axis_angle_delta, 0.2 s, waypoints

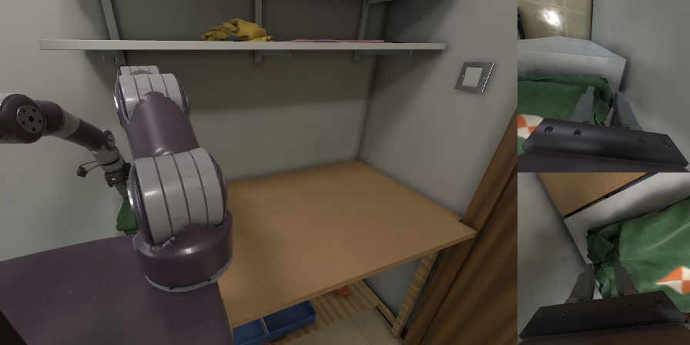R 631 -116 866, 27 3 -96, -95 17 -26, 36. L 644 -4 866, 27 -8 -96, 96 -5 28, 36. Base. Camera -219 -194 1322, 83 -31 -46, -35 -94 0

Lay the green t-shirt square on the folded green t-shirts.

right position: 0.5 -0.2 0.0; rotation: 0.35 -0.53 -0.77 1.9
left position: 0.6 0.1 0.0; rotation: -0.53 -0.83 0.16 1.3
base: 0.0 0.0 0.0
